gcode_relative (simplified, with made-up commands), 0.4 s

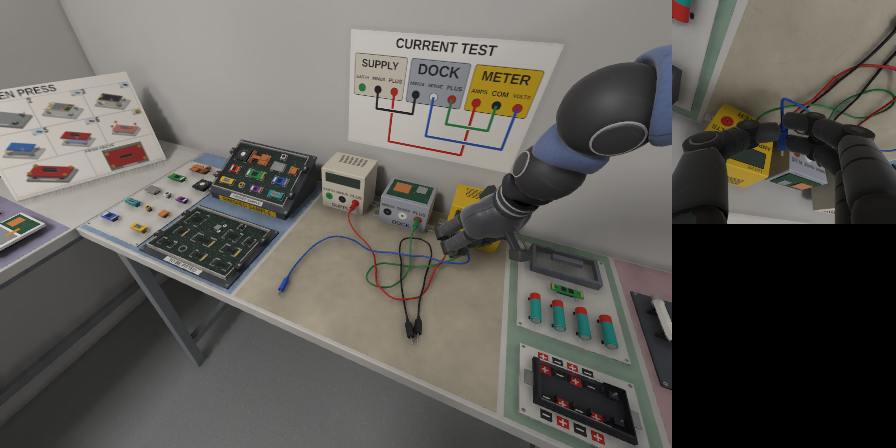R 649 14 85, 34 23 -91, -60 80 -2, 3, tips 0 -16 159, 15 7 161, -15 13 160. Camera 130 37 529, 67 36 -65, 47 -88 0

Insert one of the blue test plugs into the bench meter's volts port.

G91 G1 X30.8 Y-44.6 Z-22.7 A11.3 B24.8 C-22.1 S0.0
